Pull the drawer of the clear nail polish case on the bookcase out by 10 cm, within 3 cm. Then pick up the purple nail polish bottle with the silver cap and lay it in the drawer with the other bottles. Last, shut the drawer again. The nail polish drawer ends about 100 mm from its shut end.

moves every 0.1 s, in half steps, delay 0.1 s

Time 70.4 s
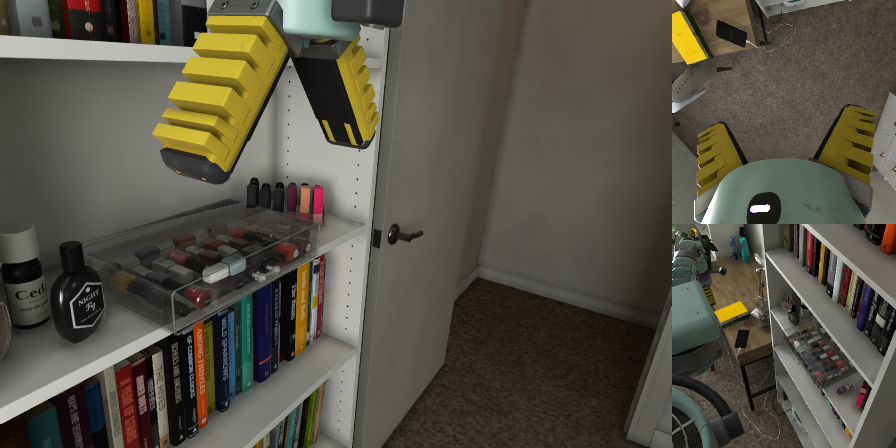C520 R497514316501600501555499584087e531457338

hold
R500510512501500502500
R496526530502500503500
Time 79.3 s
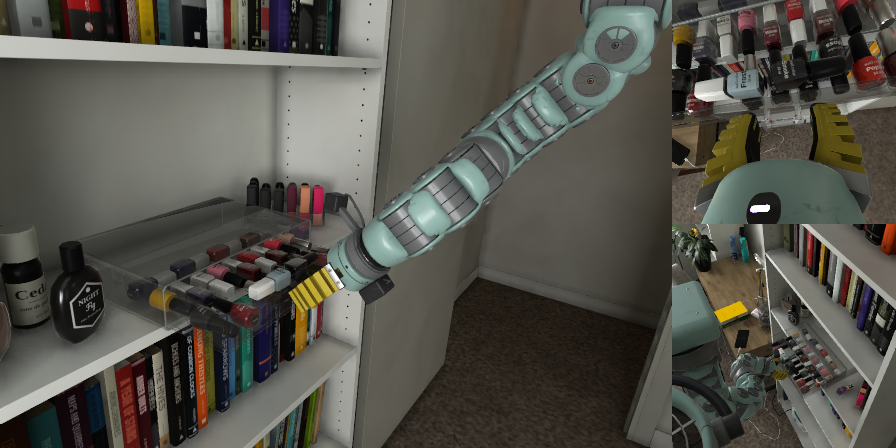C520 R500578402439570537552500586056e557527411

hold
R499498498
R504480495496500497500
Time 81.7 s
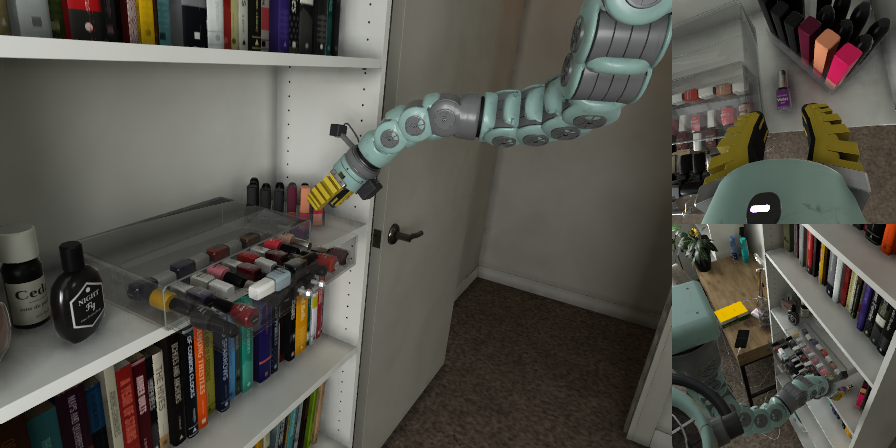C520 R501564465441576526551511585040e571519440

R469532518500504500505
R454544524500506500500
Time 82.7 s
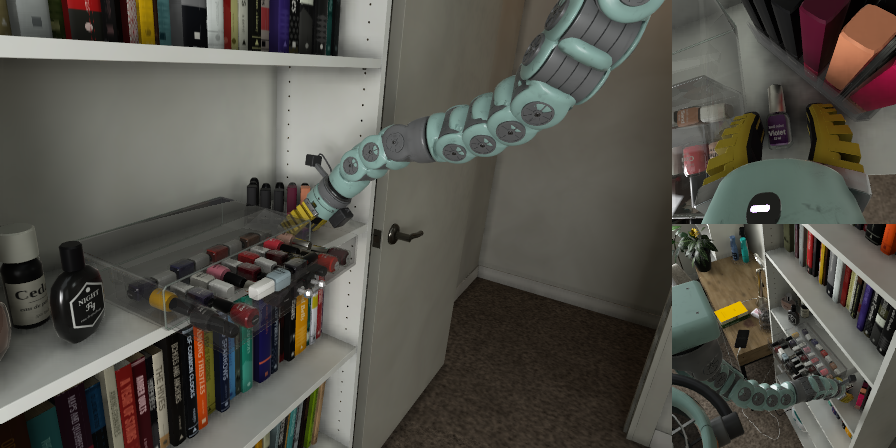C520 R489581471442576529555511583047e552525435

R500502500500502500465
hold
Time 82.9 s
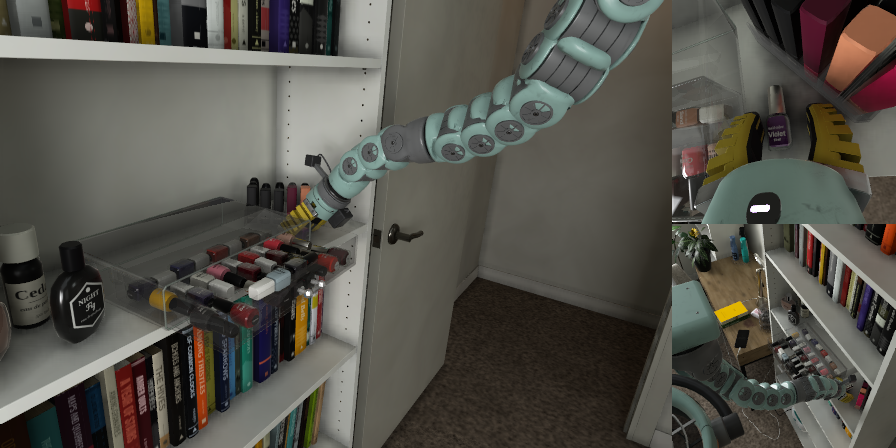C520 R489581471442576529555510583047e551525435

R500500500500500500500
hold
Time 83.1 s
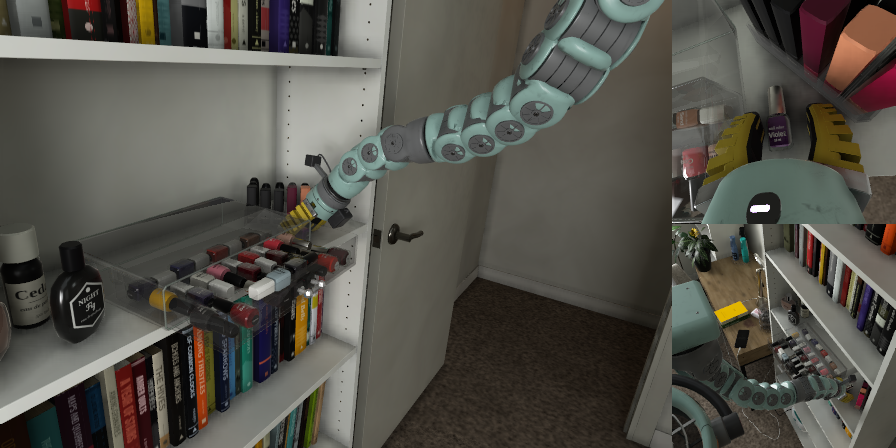C520 R489581471442576529555510583047e551525435

hold
hold
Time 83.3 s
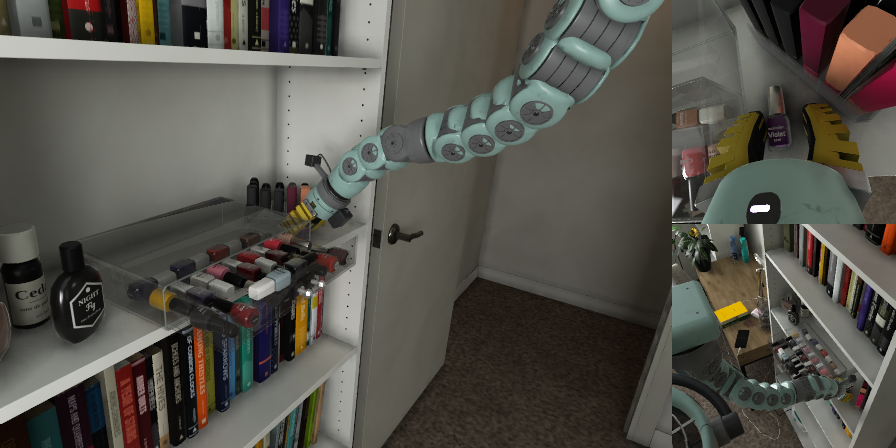C520 R489581471442576529555510583037e551525435

hold
hold
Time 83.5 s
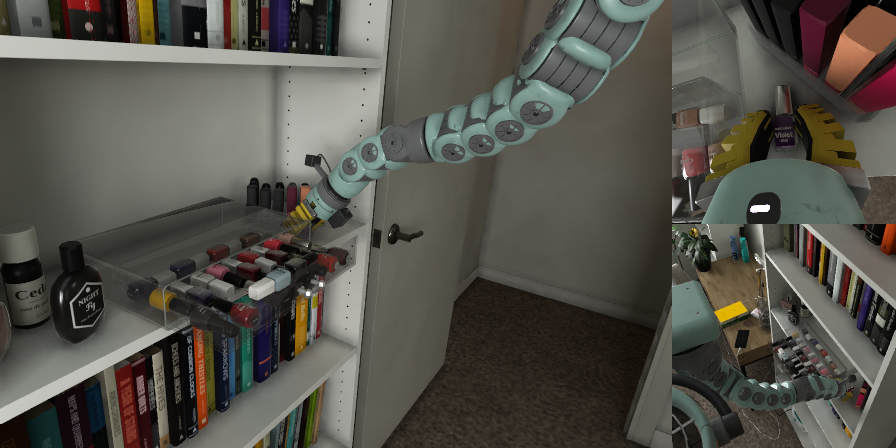C520 R489581471442576529555510583024e551525435

hold
hold
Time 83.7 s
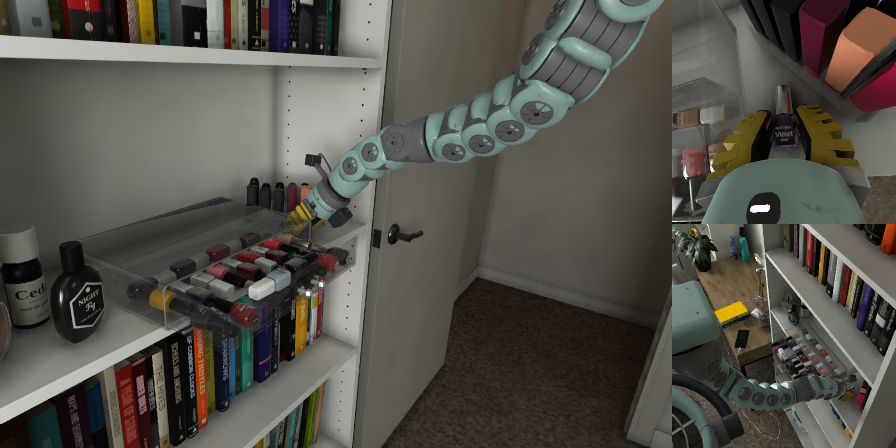C520 R489581471442576529555510583023e551525435

R517484493499500498500
R533466486501500497491
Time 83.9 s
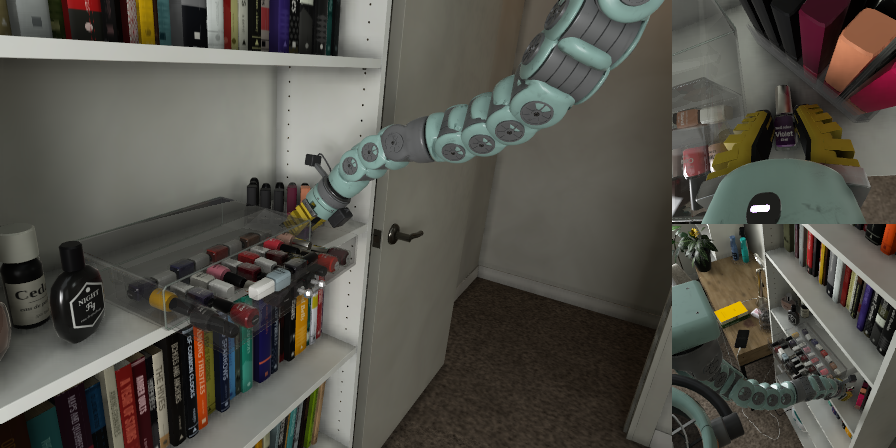C520 R489581471442576529555510583023e551525435

R545448482501498497500
R546442476500496496500
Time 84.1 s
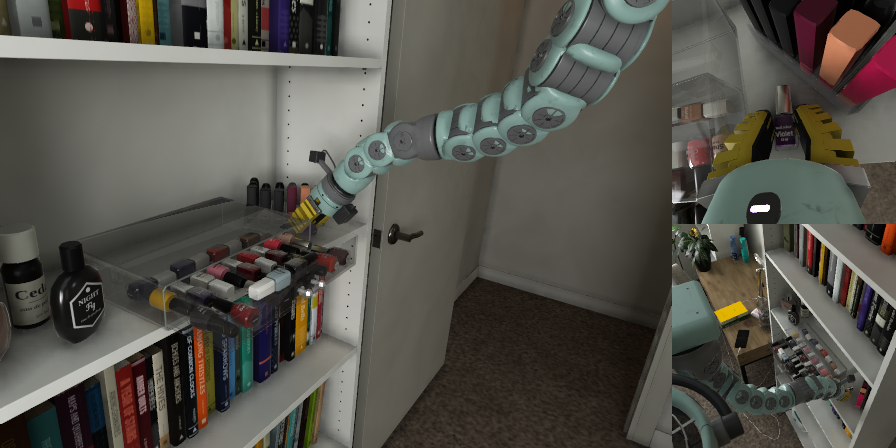C520 R493577470443577530556509582023e557524436

R547440469499496494500
R544444452498496492500
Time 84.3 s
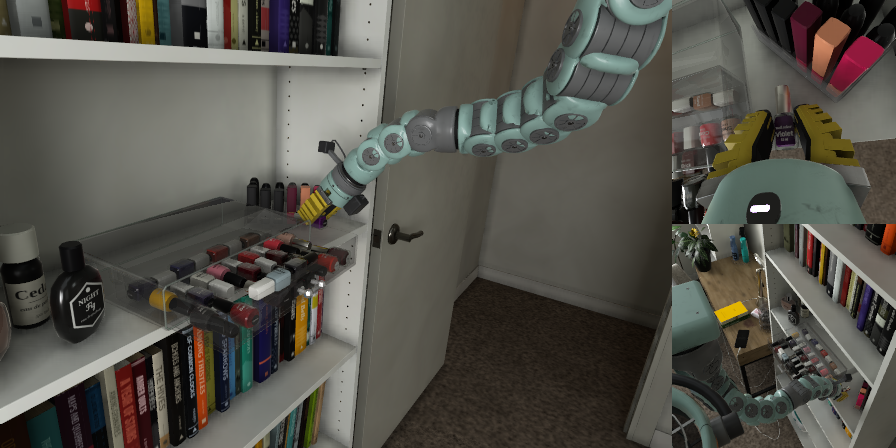C520 R499570467444578530555508583022e568520439

R537450435499496489500
R526464412498494485500
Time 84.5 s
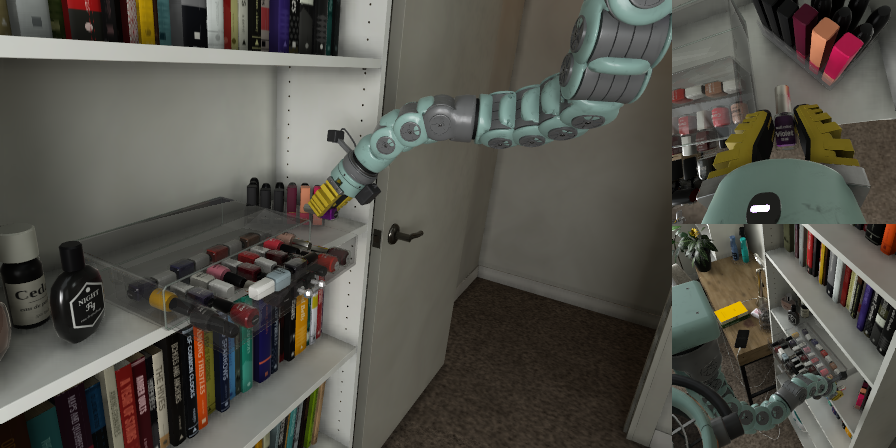C520 R502566463446579529555507584022e570518439

R509478398498494485500
R491496399498496485500
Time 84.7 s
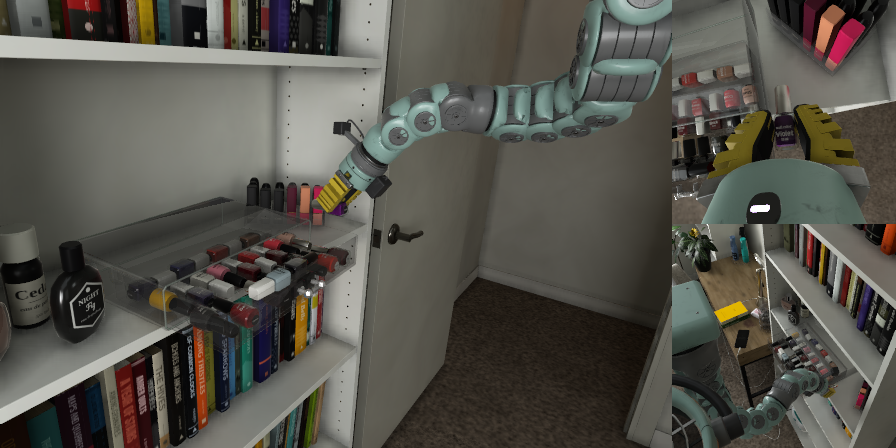C520 R506562455449581528553504584022e573516438

R480508412498498485500
R475512431499498489500
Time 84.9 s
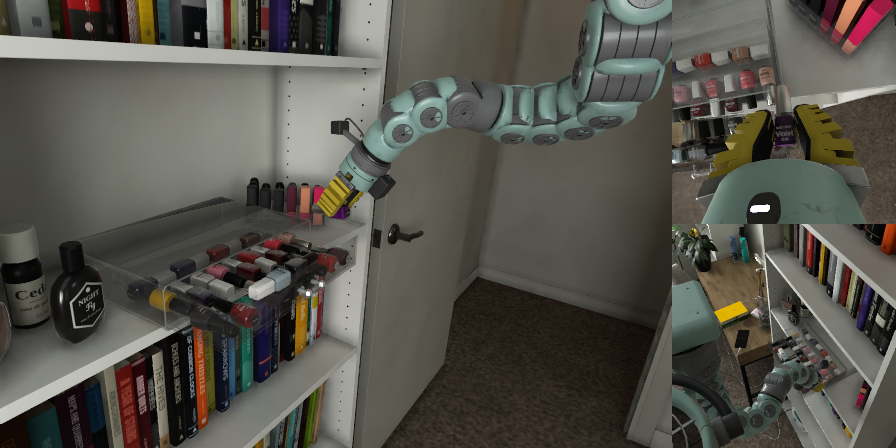C520 R505561445453584527552502585022e571517434

R481510454499500494500
R490506478498500497500
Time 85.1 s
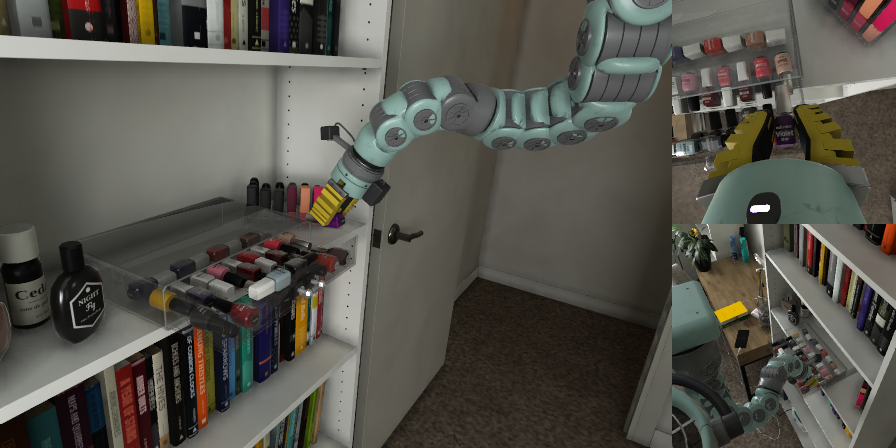C520 R502563436457586526552500586022e565519430

R495500491
hold
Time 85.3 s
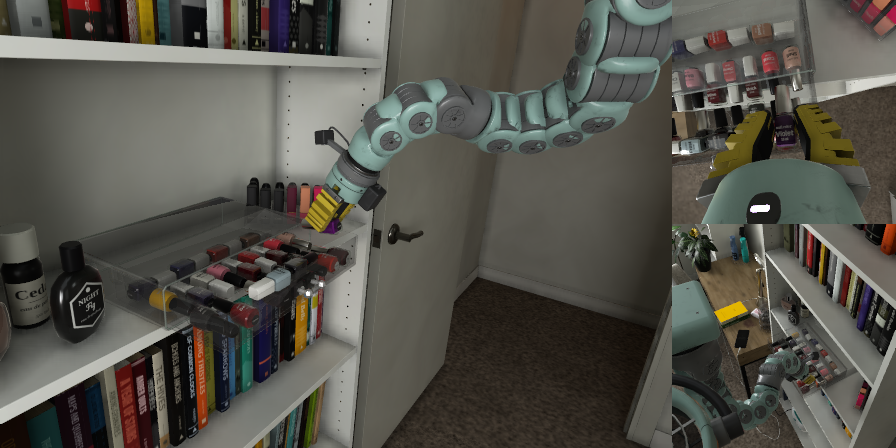C520 R502563435457587526552500585022e564519429

hold
R498518501
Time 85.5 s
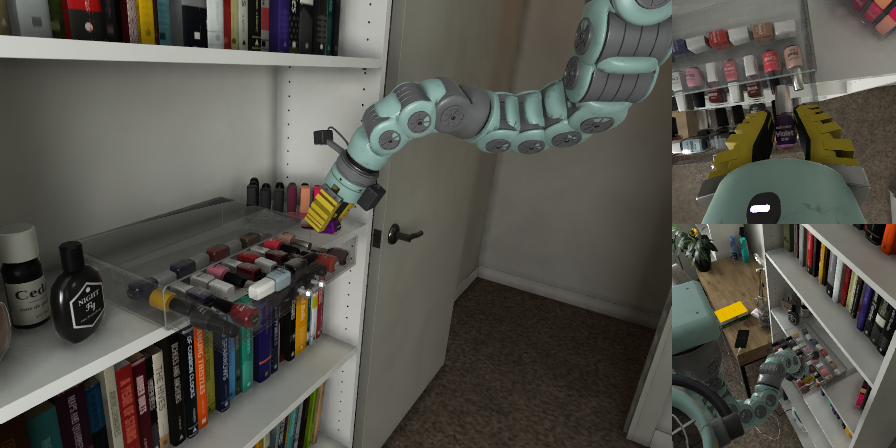C520 R501563435457587526552500586022e564519429

R496534505
R489540509502500503500
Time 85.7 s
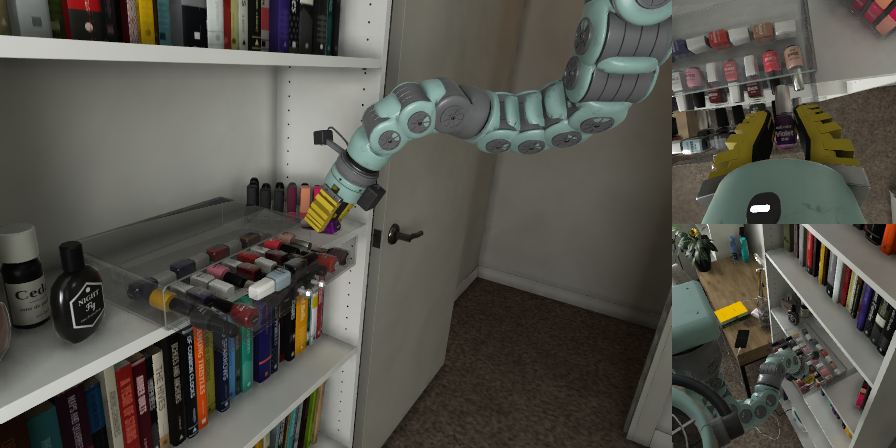C520 R501564435458587526552500586022e564520429

R482534513503500505500
R476522514505500509500
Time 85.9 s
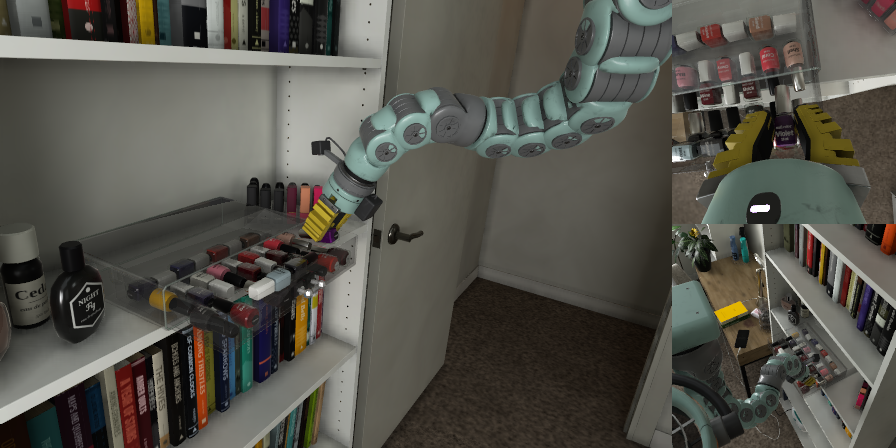C520 R500569436457587526552500585022e563522428

R477514513506500510500
R484510509507500512500
